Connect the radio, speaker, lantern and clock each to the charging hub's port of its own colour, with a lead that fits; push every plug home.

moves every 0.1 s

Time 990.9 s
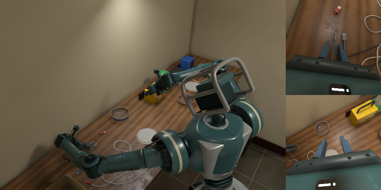C536 R512711544458574552578500562044e606666539 L423772498541574553580500439028e451714415

L502500505500496500500
L502500506500495500500
L502500507500495500500
L504500509
L506500510500498500500
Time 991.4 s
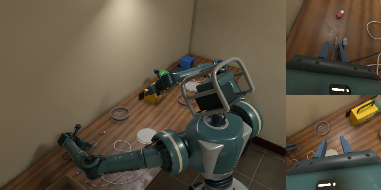C536 R512711544458574552578500562044e606666539 L424771502537574556584500446028e451714414

L506500511
L506500510
hold
L501500502
hold
hold
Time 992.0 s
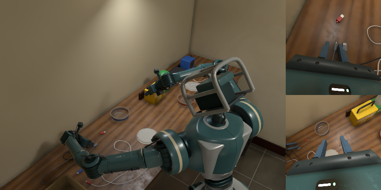C536 R512711544458574552578500562044e606666539 L426771505536574556584500446028e451715415

L503500498500500500472
L506500496
hold
L501500499
hold
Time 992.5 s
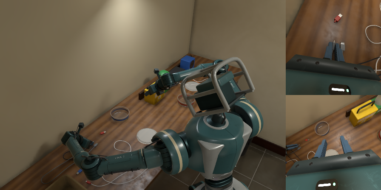C536 R512711544458574552578500562044e606666539 L428771504536574556584500446010e451714413

hold
L499490498
L497479495
L494466492501500500500
L492456490503499499500
